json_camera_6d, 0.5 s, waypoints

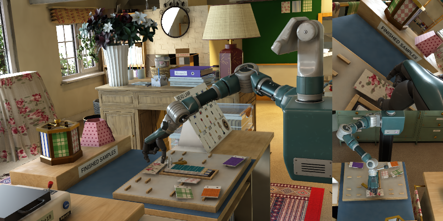R -45 198 1625, 6 97 22, -93 -3 36, 30, tips 15 16 124, 15 77 125, 6 44 75, -10 40 66, -22 39 59. Camera 597, -6 -98 -21
{"arm": {"position": [-0.045, 0.198, 1.625], "rotation": [-0.360, 0.222, -0.906, -0.931, -0.026, 0.364], "gripper": 0.030, "thumb": [0.015, 0.016, 0.124], "index": [0.015, 0.077, 0.125], "middle": [0.006, 0.044, 0.075], "ring": [-0.010, 0.040, 0.066], "little": [-0.022, 0.039, 0.059]}}

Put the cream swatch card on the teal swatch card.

{"arm": {"position": [-0.042, 0.215, 1.628], "rotation": [-0.360, 0.221, -0.906, -0.931, -0.025, 0.364], "gripper": 0.030, "thumb": [0.014, 0.015, 0.124], "index": [0.015, 0.077, 0.125], "middle": [0.006, 0.044, 0.075], "ring": [-0.010, 0.040, 0.066], "little": [-0.021, 0.039, 0.059]}}
